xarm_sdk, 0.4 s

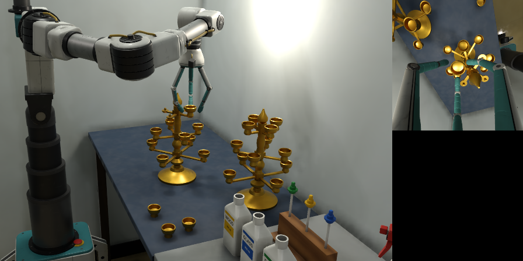R 481 -287 273, 0 0 -100, -65 76 0, 53, tips 0 -33 200, 28 16 199, -29 16 199. Base. Camera -6 -1597 719, 34 87 -35, 93 -35 2
arm.set_servo_cartesian([481.3, -287.3, 273.1, -179.8, 0.1, -139.2])
arm.set_gripper_position(259)
arm.move_thumb(0.0, -33.2, 199.7)
arm.move_index(28.5, 16.3, 199.3)
arm.move_middle(-28.8, 16.3, 199.5)
base.move(0.0, 0.0, 0.0)

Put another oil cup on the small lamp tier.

arm.set_servo_cartesian([473.6, -307.3, 307.9, -179.9, 0.0, -136.7])
arm.set_gripper_position(267)
arm.move_thumb(0.0, -33.5, 199.7)
arm.move_index(29.5, 17.3, 199.3)
arm.move_middle(-29.1, 16.6, 199.6)
base.move(0.1, -0.1, 0.0)
